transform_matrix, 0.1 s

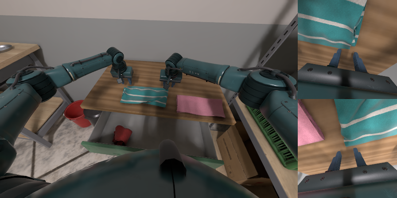R 644 -28 855, 39 1 -92, 0 100 1, 38. L 629 228 856, 30 -3 -95, -1 100 -3, 38. Base. Camera 108 12 1293, 67 10 -73, 15 -99 0
right matrix: -0.920 -0.004 0.392 0.644 0.002 1.000 0.013 -0.028 -0.392 0.013 -0.920 0.855; gripper: 0.038
left matrix: -0.953 -0.008 0.303 0.629 -0.017 0.999 -0.028 0.228 -0.303 -0.032 -0.953 0.856; gripper: 0.038
base: 0.000 0.000 0.000

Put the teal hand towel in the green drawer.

right matrix: -0.913 -0.011 0.409 0.657 -0.004 1.000 0.019 -0.028 -0.409 0.015 -0.912 0.845
left matrix: -0.950 -0.003 0.313 0.641 -0.013 0.999 -0.032 0.227 -0.313 -0.034 -0.949 0.845
